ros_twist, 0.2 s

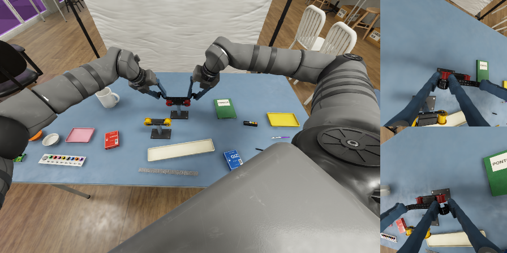R 531 -327 161, 37 16 -91, -49 -80 -34, 22. L 616 -195 163, 17 -48 -86, -51 -79 33, 20. Camera 83 -38 637, 51 -30 -81, -51 -86 0

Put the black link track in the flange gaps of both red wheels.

right_twist: {linear: {x: 0.030, y: -0.016, z: -0.038}, angular: {x: 0.00, y: 0.00, z: 0.00}}
right_gripper: {position: 0.018}
left_twist: {linear: {x: 0.022, y: -0.020, z: -0.037}, angular: {x: 0.00, y: 0.00, z: 0.00}}
left_gripper: {position: 0.019}
